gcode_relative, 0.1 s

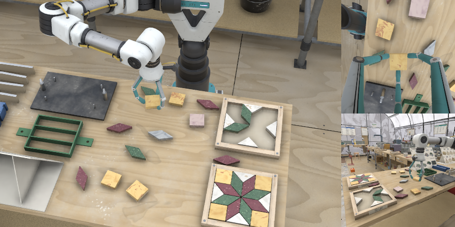R 442 -116 71, 0 0 -100, 95 -31 0, 57, tips 0 -35 199, 31 19 200, -29 17 199. Base. Camera 1548 94 1446, -61 -8 -79, -12 99 -1

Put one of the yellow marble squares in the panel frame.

G91 G1 X-2.1 Y22.8 Z0.3 A0.0 B0.0 C-1.1 S41.7
